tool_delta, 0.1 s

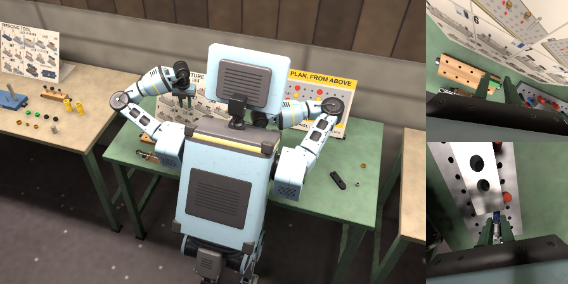R 157 1399 1249, 0 100 0, 33 0 94, 16. L -182 1299 1471, 0 100 0, 99 0 -11, 30. Base. Camera 1468, -3 73 68, 100 4 0

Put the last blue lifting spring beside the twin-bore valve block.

R499501501500500500511 L500500500
